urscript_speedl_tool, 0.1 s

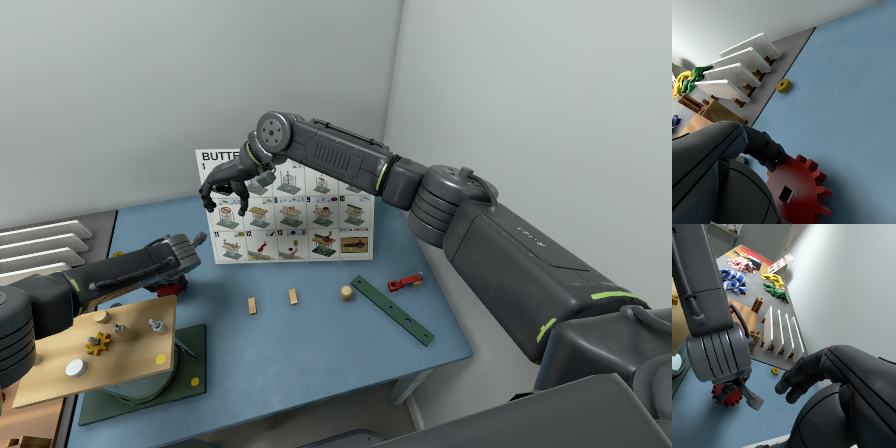R -215 475 411, -18 96 -20, -98 -16 12, 46, tips 13 10 104, 20 68 105, 5 69 105, -9 34 55, -18 33 50. L -396 693 360, -1 100 0, 98 1 -22, 56, tips 12 -6 105, 20 -74 106, 6 -75 105, -8 -35 48, -18 -35 43. Base. Camera 738, 0 79 62, 100 0 0

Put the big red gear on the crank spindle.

speedl(in_tool([0.000, 0.000, 0.000, 0.00, 0.00, 0.00]), a=5) # right
rq_move(111) # right
set_thumb([0.000, 0.000, 0.000]) # right
set_index([0.000, 0.000, 0.000]) # right
set_middle([0.000, 0.000, 0.000]) # right
set_ring([0.000, 0.000, 0.000]) # right
set_little([0.000, 0.000, 0.000]) # right
speedl(in_tool([-0.040, 0.026, -0.161, 0.04, -0.01, 0.98]), a=5) # left
rq_move(125) # left
set_thumb([0.000, 0.000, 0.000]) # left
set_index([0.000, 0.000, 0.000]) # left
set_middle([0.000, 0.000, 0.000]) # left
set_ring([0.000, 0.000, 0.000]) # left
set_little([0.000, 0.000, 0.000]) # left
set_base([0.000, 0.000, 0.00])
